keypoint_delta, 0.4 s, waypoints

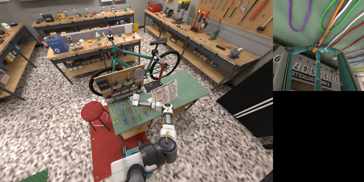R -97 1142 675, -29 88 38, -87 -8 -48, 7, tips 0 -21 199, 3 2 200, -5 1 200. Base. Camera 1166, -1 80 59, 100 1 0

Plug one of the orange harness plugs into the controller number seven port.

R501503499497501498505502503t500503499i493496497m508498497
